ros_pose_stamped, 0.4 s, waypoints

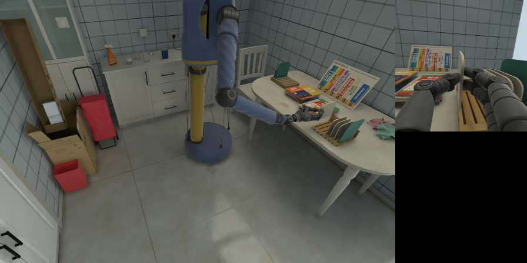R 756 -527 906, 94 34 7, 34 -94 -2, 0, tips 0 -11 175, 15 12 178, -15 12 178. Base. Camera -90 -1807 1754, -2 77 -64, 100 3 1
pose: {position: {x: 0.7558, y: -0.5272, z: 0.9060}, orientation: {x: -0.671, y: -0.111, z: -0.721, w: 0.133}}
gripper: {position: 0.0000}
thumb: {thumb_x: 0.0000, thumb_y: -0.0107, thumb_z: 0.1753}
index: {index_x: 0.0152, index_y: 0.0117, index_z: 0.1779}
middle: {middle_x: -0.0152, middle_y: 0.0116, middle_z: 0.1777}
base: {forward: 0.0000, left: 0.0000, turn_left: 0.000}

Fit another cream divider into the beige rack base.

pose: {position: {x: 0.7806, y: -0.5886, z: 0.8867}, orientation: {x: -0.672, y: -0.108, z: -0.721, w: 0.130}}
thumb: {thumb_x: 0.0000, thumb_y: 0.0071, thumb_z: 0.1670}
index: {index_x: 0.0152, index_y: -0.0058, index_z: 0.1694}
middle: {middle_x: -0.0152, middle_y: -0.0054, middle_z: 0.1697}
